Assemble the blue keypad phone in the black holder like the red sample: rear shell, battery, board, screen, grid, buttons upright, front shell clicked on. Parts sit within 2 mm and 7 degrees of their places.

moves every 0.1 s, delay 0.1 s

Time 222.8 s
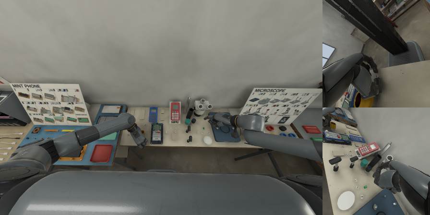C556 R585654324500600500445500584000t536577594i530610621m506540565r487537560e629547245 L467688306520598509446503584006t517469608i525438609m506456575r487460566e397596268

hold
Lt500497500i500503500
Lt500495500i499505500
hold
Lt500497500i499505500
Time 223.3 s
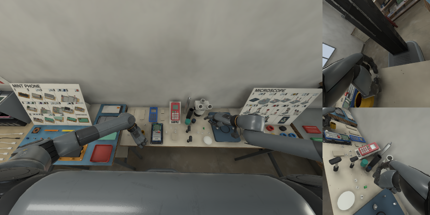C556 R585654324500600500445500584000t536577594i530610621m506540565r487537560e629547245 L467688306520598509446503584001t517466608i525441609m506456575r487460566e397596268

Lt500498500i499505500
Lt500497500i499505500
Lt500502500i500501500
Lt501499498i500502498m500500499
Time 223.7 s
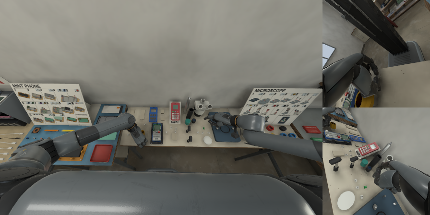C556 R585654324500600500445500584000t536577594i530610621m506540565r487537560e629547245 L467688306520598509446503584000t517465608i525445610m506456575r487460566e397596268

Lt501498498i500502497m500500497r500500497
Lt501496498i500503498
Lt500496499m500500497r500500497
Lm500500497r500500497
